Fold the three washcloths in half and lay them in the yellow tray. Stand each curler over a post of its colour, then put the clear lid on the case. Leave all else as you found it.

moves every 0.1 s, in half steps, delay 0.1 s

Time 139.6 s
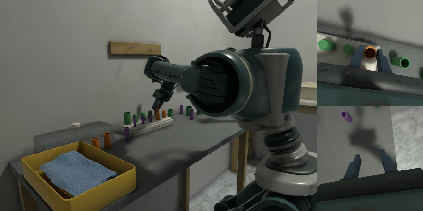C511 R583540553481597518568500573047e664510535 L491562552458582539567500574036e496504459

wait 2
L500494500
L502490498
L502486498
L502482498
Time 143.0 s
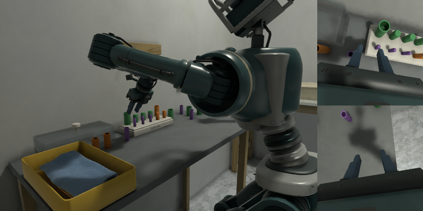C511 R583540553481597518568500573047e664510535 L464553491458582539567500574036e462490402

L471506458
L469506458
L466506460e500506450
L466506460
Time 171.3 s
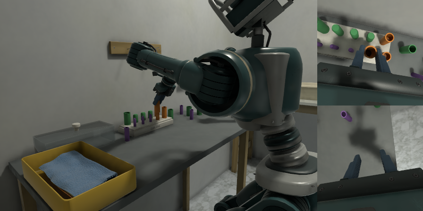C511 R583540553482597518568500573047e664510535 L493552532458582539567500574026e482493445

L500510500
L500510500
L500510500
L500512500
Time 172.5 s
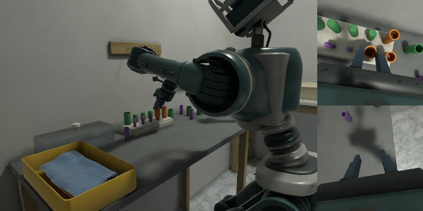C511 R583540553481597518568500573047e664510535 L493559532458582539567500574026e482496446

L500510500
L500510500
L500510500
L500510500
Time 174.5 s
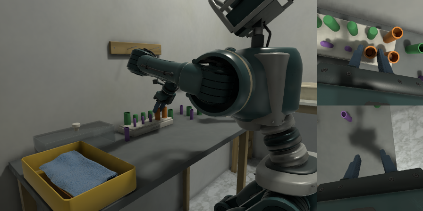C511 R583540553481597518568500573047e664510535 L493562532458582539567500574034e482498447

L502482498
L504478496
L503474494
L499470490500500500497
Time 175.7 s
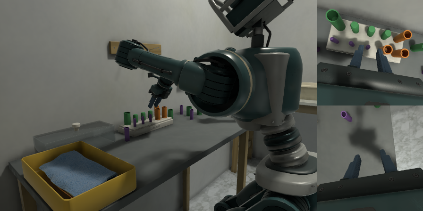C511 R583540553481597517568500573047e664510535 L487552518458582539567500574031e474491435

L471500458e479490457
L471500458
L471498458
L470500460
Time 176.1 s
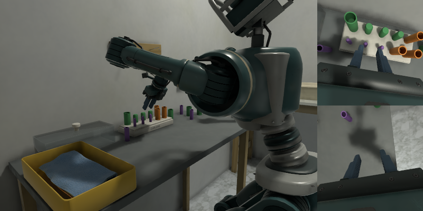C511 R583540553481597518568500573047e664510535 L480552508458582539567500574031e467490422

L472500462
L472502462
L470504462
L470508464
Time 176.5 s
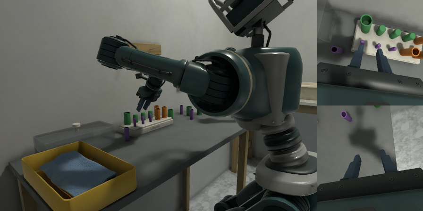C511 R583540553481597517568500573047e664510535 L473553499458582538567500574031e464491413

L470508464
L470510464e491504457
L470512464e493504459
L472514464e493506459
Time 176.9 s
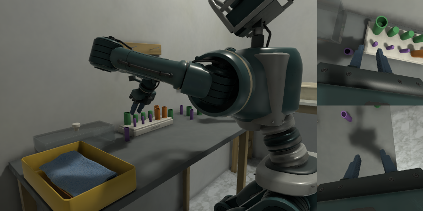C511 R583540553481597517568500573047e664510535 L466555492458582538567500574031e461492403

L474514467
L475514469
L479516471
L483514476
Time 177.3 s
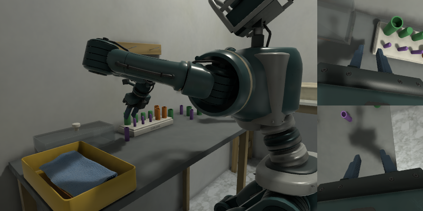C511 R583540553481597518568500573047e664510535 L461558485458582538567500574031e460494396

L486514480
L490514485
L491512487
L495508491
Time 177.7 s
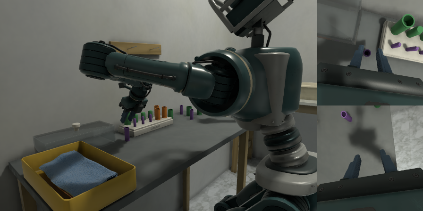C511 R583540553481597518568500573047e664510535 L458561481458582538567500574031e459497391

hold
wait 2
L500502500
L500506500
L500510500500502500500
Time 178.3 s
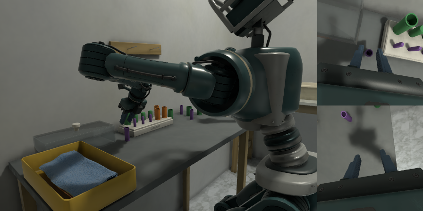C511 R583540553481597518568500573047e664510535 L458562480458582538567500574031e459498390

L500516500
L500522500
L502526502
L502528502
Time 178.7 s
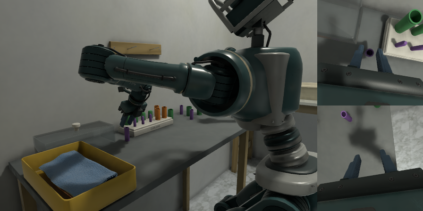C511 R583540553481597518568500573047e664510535 L458565480458582538568500573031e459499391

L500528500502500500500e499510508
L500522500
L500518500
hold
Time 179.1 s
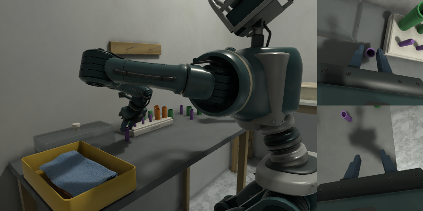C511 R583540553481597518568500573047e664510535 L458571481458582539568500573031e459501392

L500502500
hold
hold
L500500500500500500495
hold
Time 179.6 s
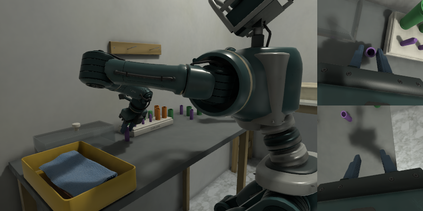C511 R583540553481597518568500573047e664510535 L458572481458582539568500573031e458502392

L500500500500500500495
hold
L500500500500500500495
hold
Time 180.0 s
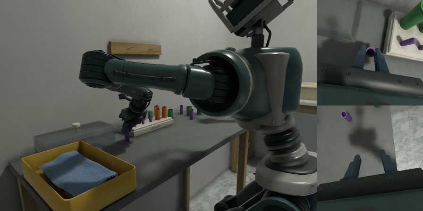C511 R583540553481597518568500573047e664510535 L458572481458582539568500573021e458502392

L500500500500500500495
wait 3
L500494500
L500490500
L500484500
L500480500
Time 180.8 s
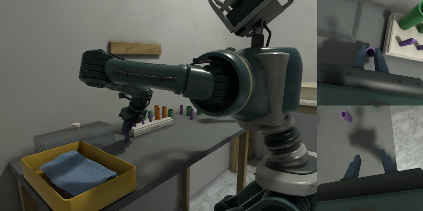C511 R583540553481597518568500573047e664510535 L458570481458582539568500573021e459501392

L500474500
L500470500
L500466500
L500462502
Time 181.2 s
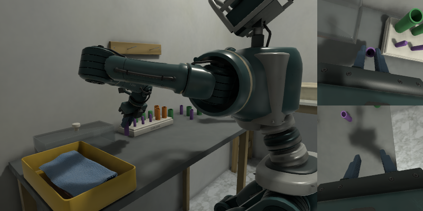C511 R583540553481597518568500573047e664510535 L458565481458582539568500573021e459499391

L500462504e506476501
L500462504
L501464506
L503466508
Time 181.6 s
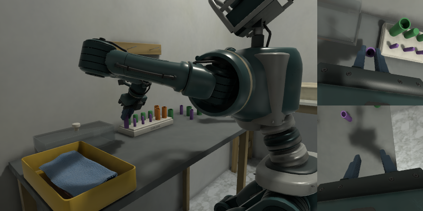C511 R583540553482597518568500573047e664510535 L458556481458582539568500573021e460495390

L504468517
L505472525
L509482529
L510492531
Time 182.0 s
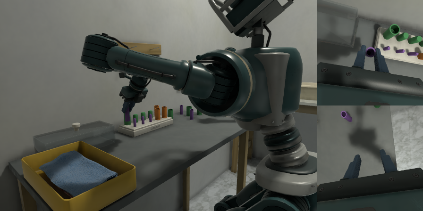C511 R583540553481597518568500573047e664510535 L459549486458582539568500573021e461492392

L510498533
L510500535
L512500538
L512500538e509490541
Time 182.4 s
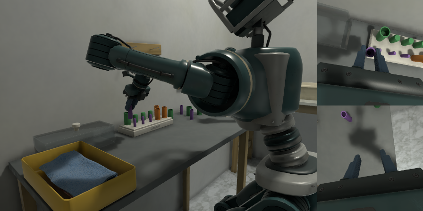C511 R583540553482597518568500573047e664510535 L462549493458582539568500574021e461491400

L510500533
L509500529
L507506523
L506512517
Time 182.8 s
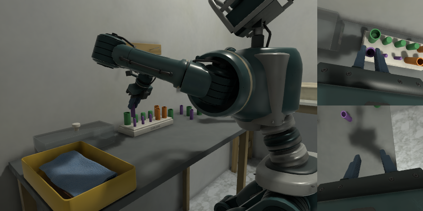C511 R583540553482597518568500573047e664510535 L464549501458582539568500573021e463490410

L505512513
L501508508
L500504504
hold
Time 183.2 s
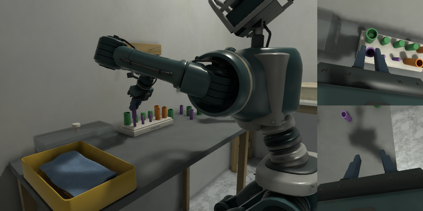C511 R583540553482597518568500573047e664510535 L465551503458582539568500573021e463491412

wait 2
L500502500498498500500
L500506498
L500510498
L500510498
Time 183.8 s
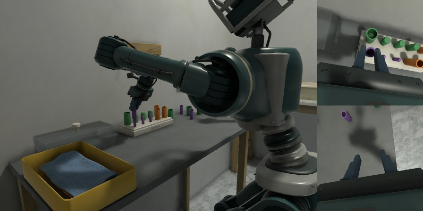C511 R583540553481597518568500573047e664510535 L465552503458582538567500574021e464491412

L500510500
L500510500
L500510500
L500510500
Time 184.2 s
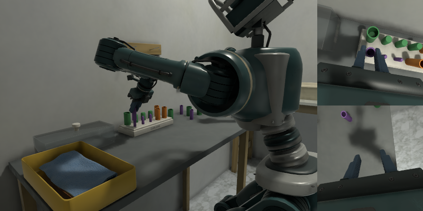C511 R583540553481597518568500573047e664510535 L465555502458582538567500574021e463492413

L500510500
L500510500
L500510500
L500510500
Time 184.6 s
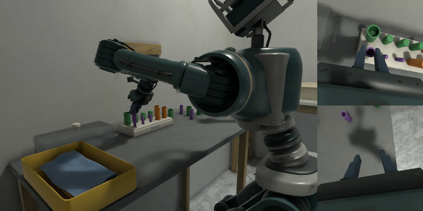C511 R583540553481597518568500573047e664510535 L465556502458582538567500574021e463493413

L500510500
L500510500
L500510500
L500510500
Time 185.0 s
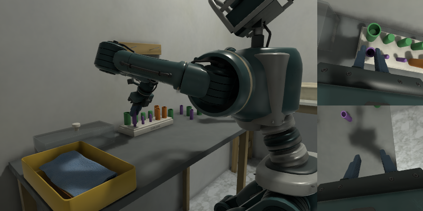C511 R583540553481597518568500573047e664510535 L465559503458582538567500574021e463494413

L500510500
L500510500
L500510500
L500510500
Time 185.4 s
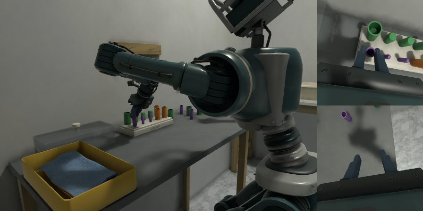C511 R583540553481597518568500573047e664510535 L465561503458582538567500574021e463496414

L500510500
L500510500
L500500500
hold
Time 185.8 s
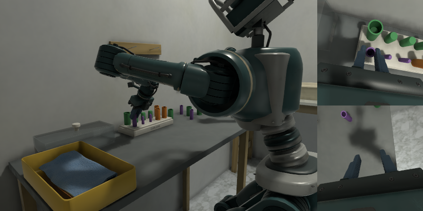C511 R583540553481597518568500573047e664510535 L465562503457582539567500574021e463496414

hold
hold
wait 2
L500500500500500500510
hold
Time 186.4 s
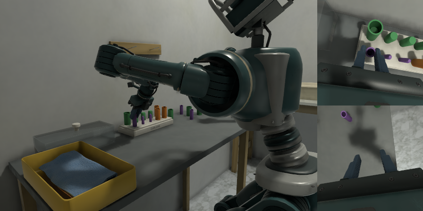C511 R583540553481597518568500573047e664510535 L465562503458582538567500574021e463496414

hold
hold
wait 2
L500494498
L502490498
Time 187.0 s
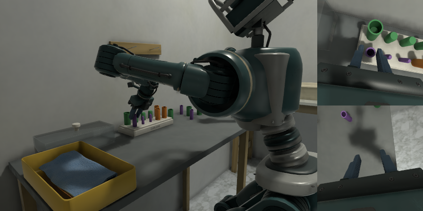C511 R583540553481597518568500573047e664510535 L465562503458582538567500574031e463496414

L502484498
L502480496
L503474494
L501470492
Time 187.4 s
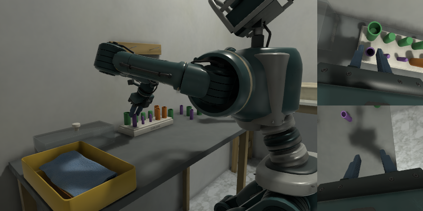C511 R583540553482597518568500573047e664510535 L465558502458582538567500574031e463494412

L493470487
L486472480
L479476475
L475482475
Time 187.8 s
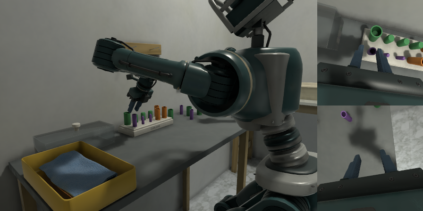C511 R583540553481597518568500573047e664510535 L463552498458582538567500574031e462492407

L471486472
L467486472500500502519e496494461
L463488470e498494462
L464490468
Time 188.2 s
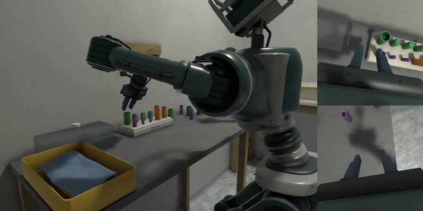C511 R583540553481597518568500573047e664510535 L457548492457582538567501574039e461491398

L462490467
L460490467
L460492467
L460494467
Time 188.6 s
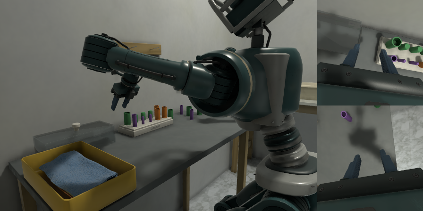C511 R583540553481597518568500573047e664510535 L449546486457582538567501574050e461492391

L460496467
L460496467
L461498469e504504466
L463500471e504504470
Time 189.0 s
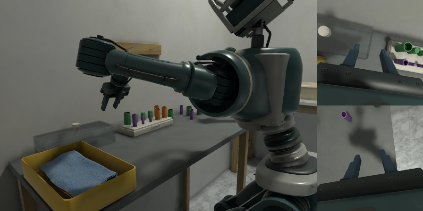C511 R583540553481597518568500573047e664510535 L439545477457582538567501574050e461495381

L461500471e504508470
L461500471e503510472
L461500471e503510474
L461500473e505506474
